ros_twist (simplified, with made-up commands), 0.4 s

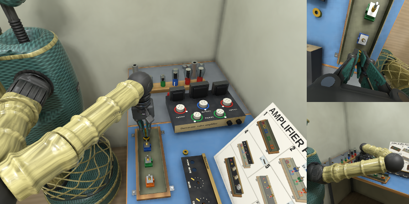R 522 -322 72, 0 0 -100, -100 2 0, 7. Base. Camera 526 -875 685, 5 76 -64, 99 -11 -5

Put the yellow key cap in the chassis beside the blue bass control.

twist: {linear: {x: -0.001, y: 0.001, z: -0.003}, angular: {x: 0.00, y: 0.00, z: 0.00}}
gripper: {position: 0.000}
cmd_vel: {linear: {x: 0.000, y: 0.000}, angular: {z: 0.000}}
